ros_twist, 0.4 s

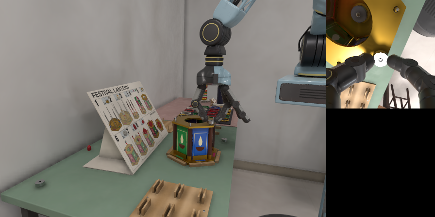R 356 337 171, 0 0 -100, -88 -47 0, 18, tips 0 -21 175, 30 107 170, 0 20 178, -30 112 168. Camera 88 1027 357, 55 -81 -21, -82 -57 0

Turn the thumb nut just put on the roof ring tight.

twist: {linear: {x: -0.001, y: 0.001, z: 0.000}, angular: {x: 0.00, y: 0.00, z: 0.16}}
gripper: {position: 0.017}
thumb: {thumb_x: 0.000, thumb_y: -0.011, thumb_z: 0.002}
index: {index_x: 0.000, index_y: 0.000, index_z: 0.000}
middle: {middle_x: 0.000, middle_y: 0.018, middle_z: 0.006}
ring: {ring_x: 0.000, ring_y: -0.002, ring_z: 0.003}
